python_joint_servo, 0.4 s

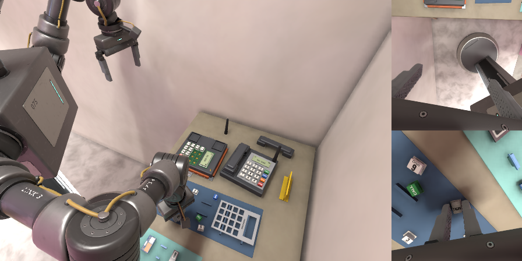R joints 99 40 -119 109 -66 -1 42, 485 -298 23, 0 0 -100, -90 -43 0, 19. L joints 148 12 -104 112 -65 52 145, 376 70 394, 0 0 -100, -76 -65 0, 110. Torso joints 744. Base. Camera 495 -614 754, 12 69 -71, 98 -19 -1
right.servo_j([1.729, 0.699, -2.073, 1.906, -1.152, -0.014, 0.726])
right.gripper.move(0.019)
left.servo_j([2.586, 0.218, -1.810, 1.949, -1.141, 0.913, 2.526])
left.gripper.move(0.110)
torso.move(0.744)
base.move(0.000, 0.000, 0.000)

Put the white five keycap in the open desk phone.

right.servo_j([1.726, 0.699, -2.074, 1.902, -1.150, -0.015, 0.723])
right.gripper.move(0.011)
left.servo_j([2.586, 0.217, -1.810, 1.948, -1.141, 0.913, 2.525])
